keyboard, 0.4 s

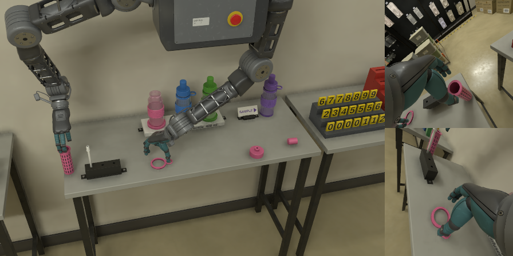R -126 1164 1292, -1 100 1, -89 -1 46, 86, tips 15 -3 125, 23 97 125, 6 98 125, -10 40 66. L -488 1058 1241, -1 100 0, -25 0 97, 66, tips 15 -6 124, 24 -87 126, 6 -87 125, -10 -40 66. Base. Camera 1213, 1 62 79, 100 -1 0

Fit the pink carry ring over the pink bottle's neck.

R> f1 w1 L> x1
